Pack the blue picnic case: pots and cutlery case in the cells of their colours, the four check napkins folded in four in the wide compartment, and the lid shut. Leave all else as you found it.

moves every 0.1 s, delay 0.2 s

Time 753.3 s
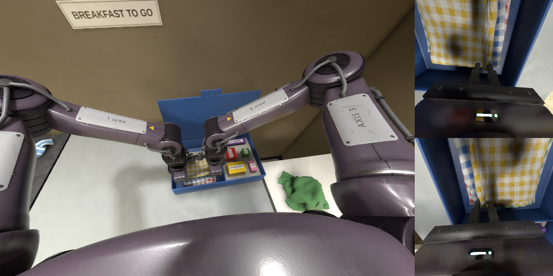C555 R506657312500600500482500598017e566544316 L473657305500600501517501402017e414543293 E492554

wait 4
R501496492 L501497493
R502493486 L502494486499500500500
R503491485 L502490485
R502489487 L501488488
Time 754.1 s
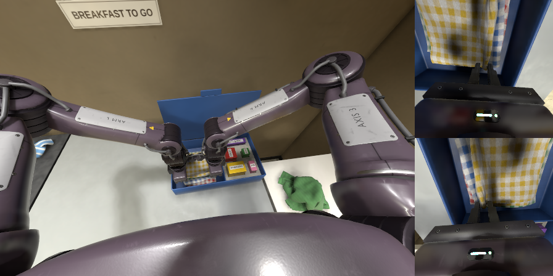C555 R506657310500600500482500598017e566543316 L473657304500600500517500402017e414543293 E492554

R501486491 L501487491
R501484495 L501485494
R501484498 L500483498
R500484499 L500483499
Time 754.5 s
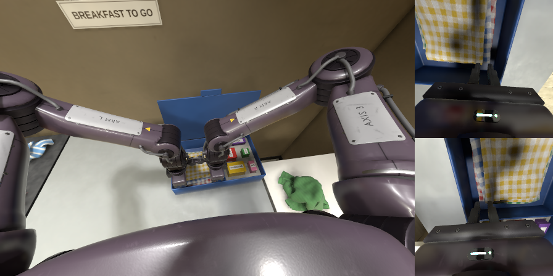C555 R507652305500600500482500598017e568541315 L473652299500600500517500402017e413541292 E492554

R500483501 L499484501
R500484503 L499484503e500489497
R501485504 L499485504
R501485504 L499485503
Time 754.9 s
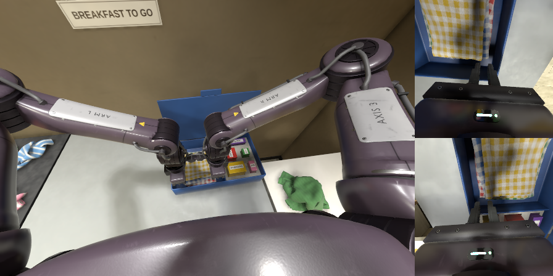C555 R507645305500600500482500598017e570537314 L473645299500600500517500402017e411537291 E492554

R500485504e501488496 L498485504
R500485504e500488496 L498485504
R500485504e502492497 L498485504
R501485505 L498485504
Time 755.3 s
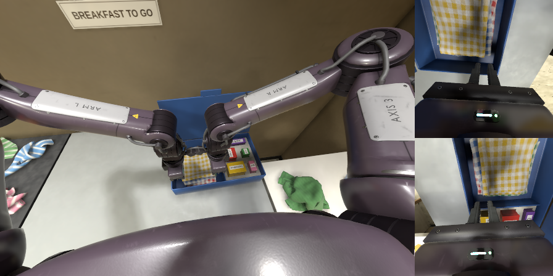C555 R507638308500600500482500598017e572532313 L473638302500600500517500402017e409532289 E492554

R501484506 L498484505
R501484506 L497484505
R501483506 L497484505
R501483506 L497483505
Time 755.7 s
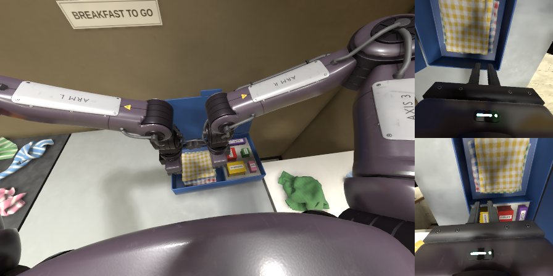C555 R508631310500600500482500598017e574528311 L472631304500600500517500402017e408528287 E492554

R501483505 L497483505
R501483505 L497483506e500489495
R501483506 L497483506
R501484506 L497484505
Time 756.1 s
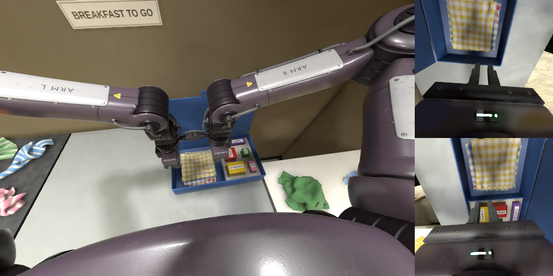C555 R508624313500600500482500598017e576525309 L470624307500600500517500402017e406525284 E492554

R501490503 L498490502
L500496500
hold
hold
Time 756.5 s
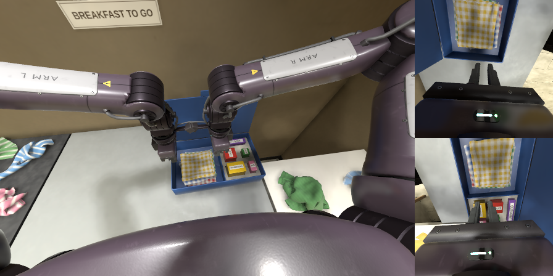C555 R508618316500600500482500598017e577522308 L469618309500600500517500402017e405521282 E492554

hold
hold
L500500498
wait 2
R500499499
R500496499e497496500 L500496499
R500490499e497489500 L500490499e502491501
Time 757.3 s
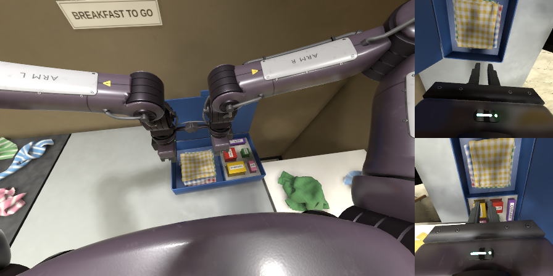C555 R508618316500600500482500598017e577522308 L469618309500600500517500402017e406521282 E492554

R500483499e498483500 L500483499e502484501
R501478498e499480500 L500478498e501480501
R501474498e499478500 L500474498e501478500
R500473499e499477500 L500473499e501477500
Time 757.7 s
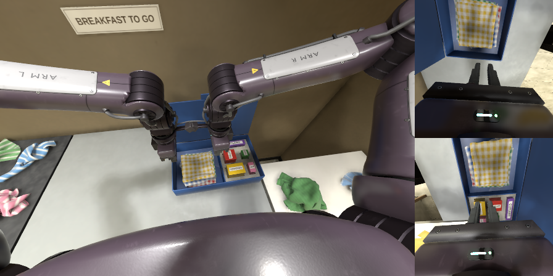C555 R508617316500600500482500598017e577522307 L469618309500600500517500402017e406522282 E492554

R500475499e498478500 L500475499e501478500
R500478500e498480501 L500479499e502480501
R500480499e498481501 L500480499e502480502
R500479499e498480501 L500479499e502480502
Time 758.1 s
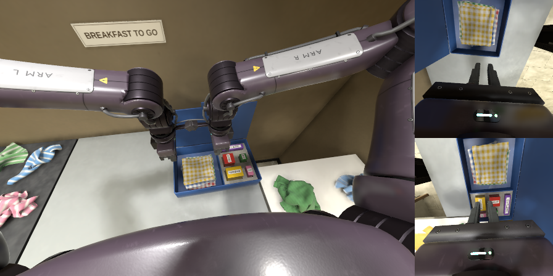C555 R508616316500600500482500598017e577522307 L469616309500600500517500402017e405521281 E492554

R500478499e498479501 L500478499e501480501
R500478499e498479501 L500478499e501480501
R500478498e498479501 L500478499e502479501
R500479498e498480501 L500479499e502479501
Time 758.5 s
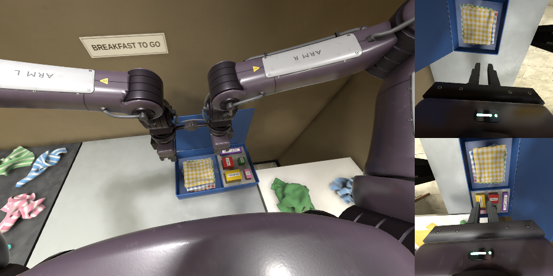C555 R508616316500600500482500598017e577522307 L469616309500600500517500402017e405521281 E492554

R500483499e498482502 L500483498e502482502
R501489499e497487502 L500489498e502487503
Le502495502
hold
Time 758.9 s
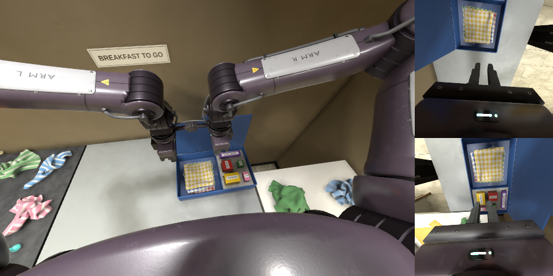C555 R508617316500600500482500598017e577522307 L469618309500600500517500402017e405521281 E492554

hold
hold
hold
R499495512500500500513 L489503494
R497491526500500501500 L477508489
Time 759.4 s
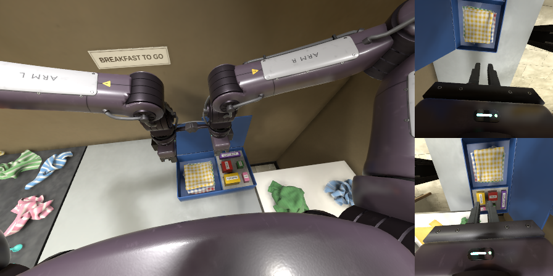C555 R508618316500600500482500598017e577521307 L469618309500600500517500402017e406521281 E492554

R496490531 L472510487
R496490531500500502500 L472510486
R496490530 L473510487501500501500
R498490530500500502500 L474510487
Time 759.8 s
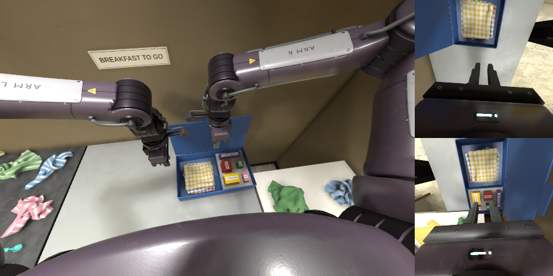C555 R507615325499600500482500598030e576521307 L461621305500600500517500402017e398523277 E492554

R498491529e488497502 L475511486
R498493529500500501500e486497502 L476513486
R497495528500500502500e486500504 L477518487e486509486
R497497526 L479522488e488512489
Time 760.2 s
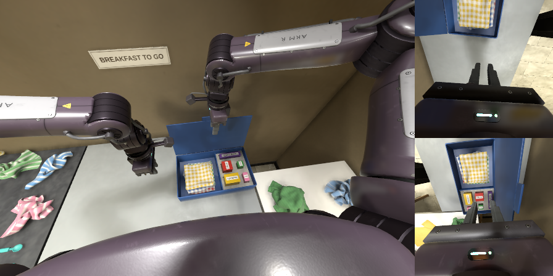C555 R506611339496600499482500598030e573520308 L449626300500600500517501401017e389527269 E492554

R498500525 L482525489e485522489
R498501524500500501500 L483526488e484531487
R499501523 L483526488e486529486
R498501523501500502500 L483527488e487526484
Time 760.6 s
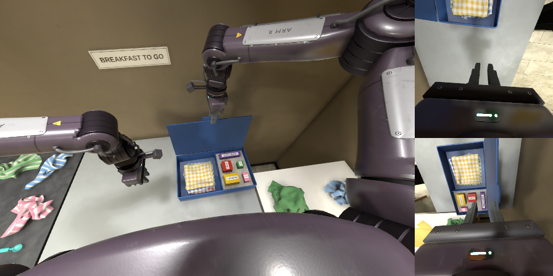C555 R504610352494600499482500598030e567521309 L440636295500600500517500401017e382534263 E492554

R498501523 L483527488e488524482
R499500522500500501500 L484524488e491522484
R500500513 L490514493
L498504497
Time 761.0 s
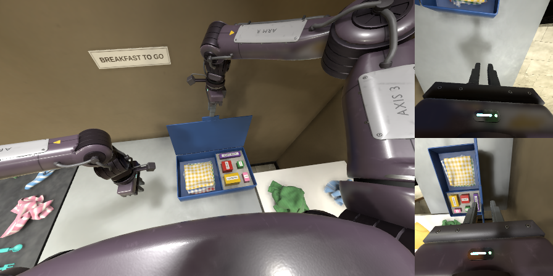C555 R503611363492600499482500598030e561523311 L432649289500600500517500401017e376546254 E492554

hold
hold
hold
hold
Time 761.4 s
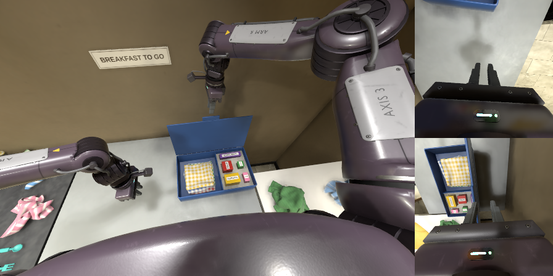C555 R503611367492600498482500598030e558524312 L429653288500600500517500402017e375549251 E492554

L500499500
R501499498
hold
hold
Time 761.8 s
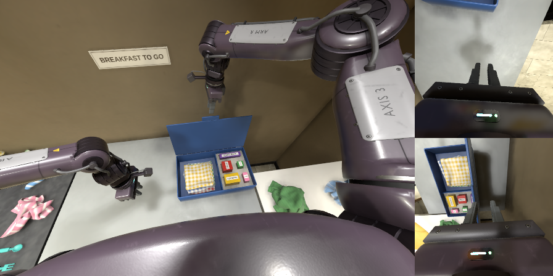C555 R503611367492600499482500598030e558524312 L429653288500600500517500402017e375549251 E492554

R503501492500500499500
R502503487501500498500
R502504487501500497500
R502504489501500497500
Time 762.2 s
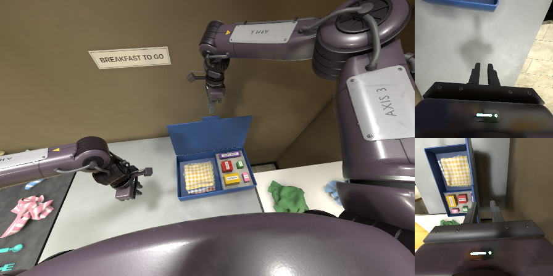C555 R503611365493600499482500598030e559524311 L429653288500600500517500402017e375549251 E492554

R501506492501500498500 L501499499
R501509495501500499500
R502511498502500499500
R502512499502500499500
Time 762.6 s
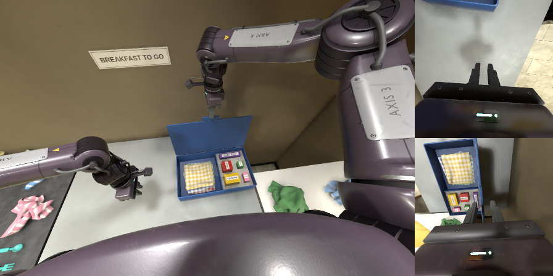C555 R503614361497600500482499598030e560524312 L429653288500600500517500402017e375549252 E492554

R502511499501500499500
R501510498501500499500
R501506499501500499500
hold
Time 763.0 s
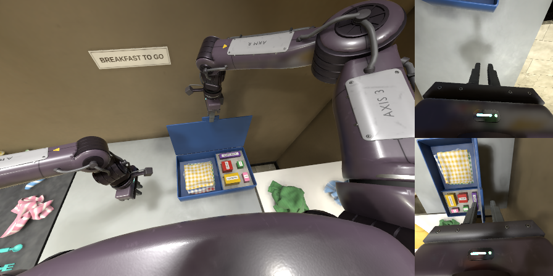C555 R503619361498600502482497598030e559526312 L429652288500600500517500402017e375549251 E492554

hold
R502499498
R502499497501500500500
R503498491503500500500
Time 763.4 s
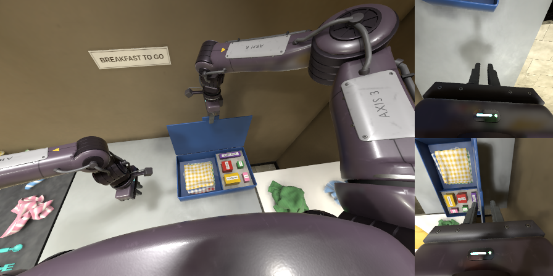C555 R503621361499600503482497598030e559527313 L429652288500600500517500402017e375549251 E492554

R503498484505500501500
R503498481504500501500
R504498482503500501500
R504500484503500501500
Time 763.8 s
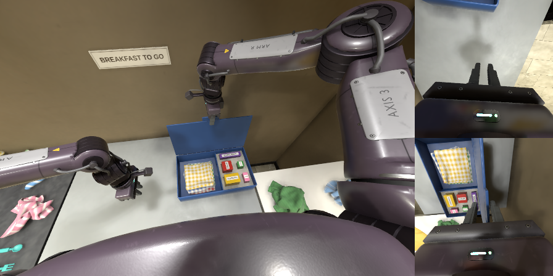C555 R504621357499600507482492598030e563525312 L429653288500600500517500402017e375549251 E492554

R503501484503500501500
R503502483503500500500e507497497
R504502481503500500500e507497497
R504502480503500501500e509500498
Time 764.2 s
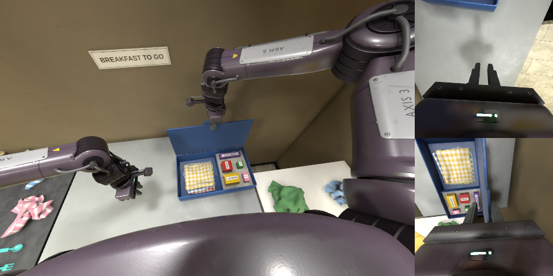C555 R505621351497599512482487598030e569525311 L429652288500600500517500402017e375549252 E492554

R504503481504500501500e508500498
R504504482503500501500
R504504483503500500500
R503505483503500500500
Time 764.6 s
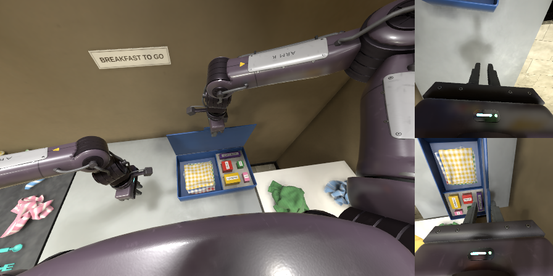C555 R506622343497598518482482597030e573523309 L429652288500600500517500402017e375549252 E492554

R503505483503500501500
R503505483503500501500
R504506484503500501500
R504507484502500500500
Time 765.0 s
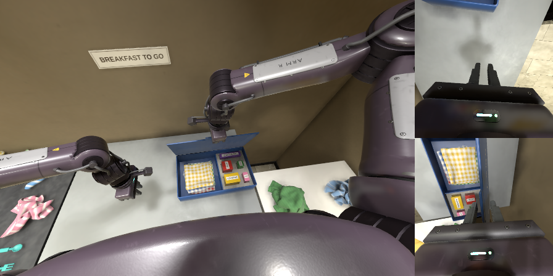C555 R507624335496597522483477596030e576524309 L429652288500600500517500402017e375549252 E492554

R504507484502500500500
R503507485503500501500
R503507485503500501500e497501501
R503507485503500500500
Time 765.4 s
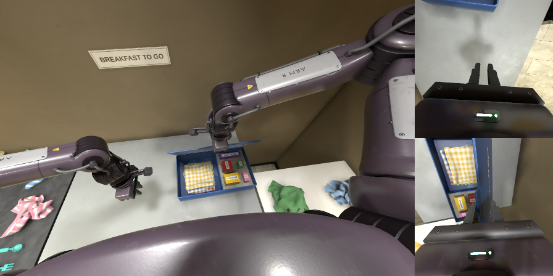C555 R508627329495596526483473595030e577525309 L429652288500600500517500402017e374549252 E492554

R503507485503500500500
R502504490
hold
hold
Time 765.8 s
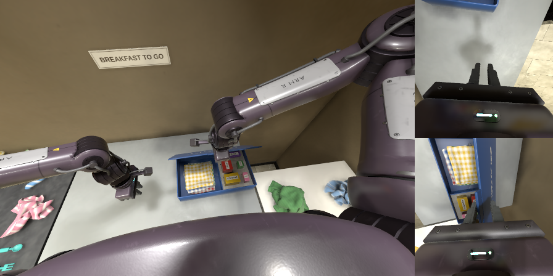C555 R509631322495595531483469593030e575526310 L429652288500600500517500402017e375549252 E492554

hold
hold
R501500500
R502500501
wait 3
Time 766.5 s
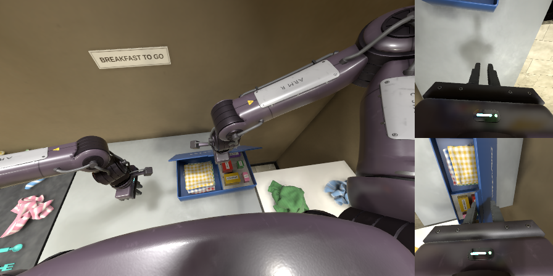C555 R509631322495595531483469593030e575526310 L429652288500600500517500402017e375549252 E492554

R501503494502499501516
R502508490503499501500
R502509488503500500500
R502509488503500500500
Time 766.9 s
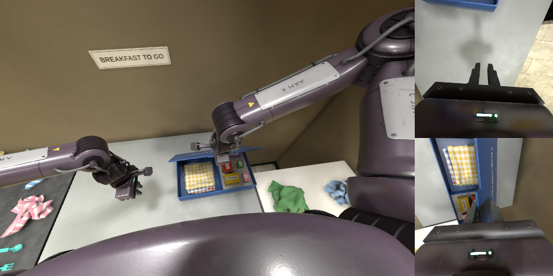C555 R510632321494594532483467593030e575527310 L429652288500600500517500402017e375549252 E492554

R502510489502500501500
R502509489502500501500
R502510488503500501500
R502511488503500501500
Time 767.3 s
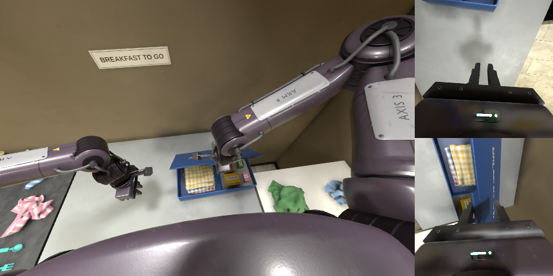C555 R510637316493593536483463591046e573529312 L429652288500600500517500402017e375549252 E492554

R502512489503500500500
R503512488503500500500e485509505
R503512489503500501500e486509504
R503512489503500501500
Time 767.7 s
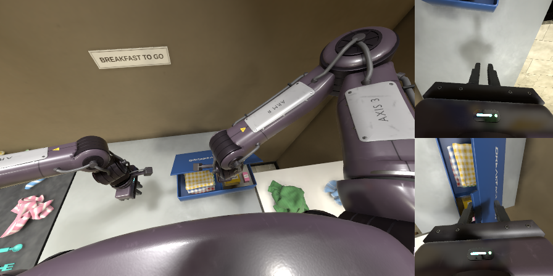C555 R511642311492591540483459590046e568534314 L429652288500600500517500402017e374549252 E492554

R502513489503500500500
R502513490503500500500
R502513491503500501500
R502513491503500501500
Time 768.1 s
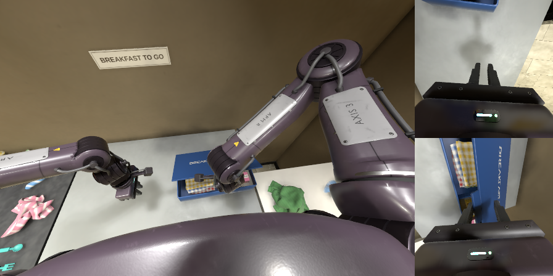C555 R511648307492589545484455588046e561539316 L429653288500600500517500402017e375549252 E492554

R503513491503500500500
R503514491503500500500
R502514492
R502513493502500501500
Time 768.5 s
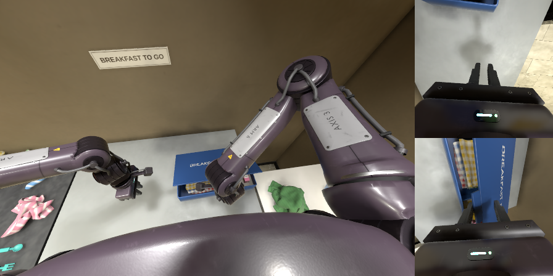C555 R512654303491587549484451585046e554546317 L429653288500600500517500402017e375549252 E492554

R502513493502500501500e490513499
R502514493502500500500e488514500
R502513493502500500500e490515498
R502512494
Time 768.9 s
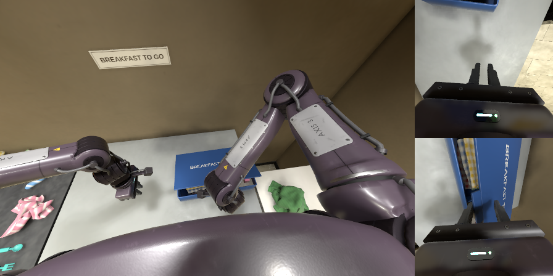C555 R513661301490585551485448584046e549554317 L429652288500600500517500402017e375549252 E492554

R502507496
R501502498
hold
hold
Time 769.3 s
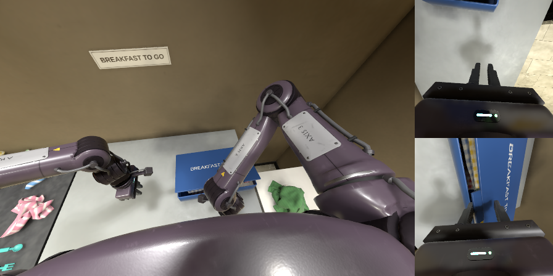C555 R513665299490585552485447583046e546559316 L429653288500600500517500402017e375549252 E492554

R501503498501500500500
R501507497
R501508496
R501508496e505510499
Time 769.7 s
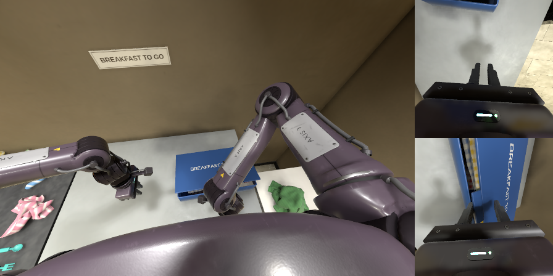C555 R513667299490584553485446583046e546561316 L429653288500600500517500402017e375549252 E492554

R501509496e508512498
R502509496e508510499
R502508497501500501500e506509498
R502508497e506509497
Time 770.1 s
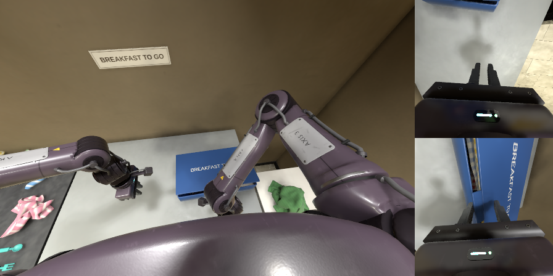C555 R513671297490584553484446583046e547566315 L429652288500600500517500402017e375549252 E492554

R501508497e505506499
R501508497e504505498
R501508498e504504499
R501508498e503504499
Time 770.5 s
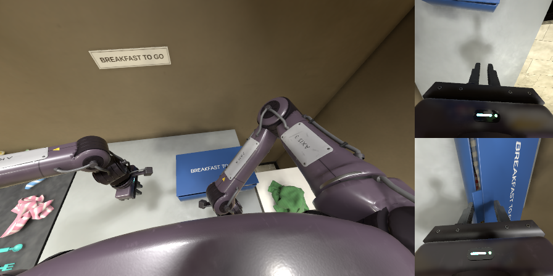C555 R513675297490584554485445582046e550570314 L429652288500600500517500402017e375549252 E492554

R501507499e502503498
R501507498e502502499
R501504498
hold
